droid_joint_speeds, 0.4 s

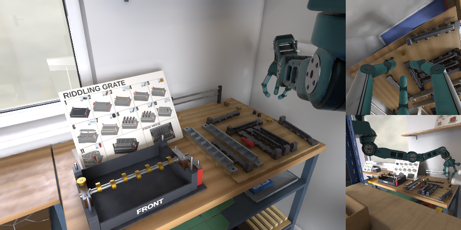R joints 25 68 35 -10 -65 -164, 672 -297 151, 0 0 -100, -76 65 0, 39, tips 0 -28 152, 24 14 152, -24 14 152. Torso joints 611. Base. Camera -205 324 562, 87 -15 -46, -18 -98 -1

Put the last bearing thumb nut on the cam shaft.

[0.00, 0.01, 0.00, 0.00, -0.01, 0.00, 0.74, 0.000, 0.000, 0.000, 0.000, 0.000, 0.000, 0.000, 0.000, 0.000, -0.097, 0.000, 0.000, 0.000]
